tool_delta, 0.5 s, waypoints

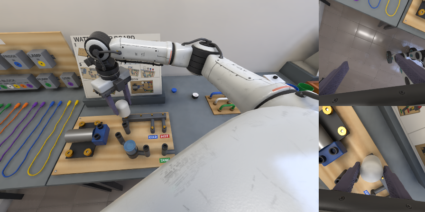R -166 388 331, 0 100 0, 60 0 80, 63. L -502 240 -104, 0 100 0, 83 0 56, 128. Base. Head -34 49. Camera 510, 0 76 66, 100 0 0

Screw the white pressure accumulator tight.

R500500500500500364500 L500500500 B500500500
